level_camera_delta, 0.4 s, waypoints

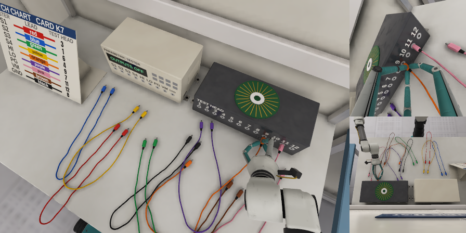R 310 670 228, 38 62 69, -30 79 -54, 8, tips 0 -8 198, 10 5 199, -11 5 199. Base. Camera 724, 0 89 45, 100 0 0

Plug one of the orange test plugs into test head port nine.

R502496502500500500492t500507498i483494494m517493494 B500500500
